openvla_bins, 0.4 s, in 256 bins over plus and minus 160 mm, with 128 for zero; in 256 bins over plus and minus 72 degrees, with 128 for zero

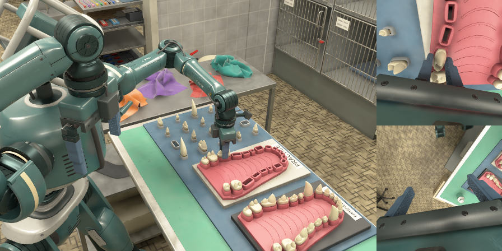R -164 39 711, 1 82 57, 35 -53 77, 110. L 123 93 1352, 2 82 57, 18 56 -81, 25. Base. Camera 910, -1 -82 -57

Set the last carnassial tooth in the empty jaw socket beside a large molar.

128 128 128 128 128 128 255 128 126 126 128 128 128 82 128 128 128
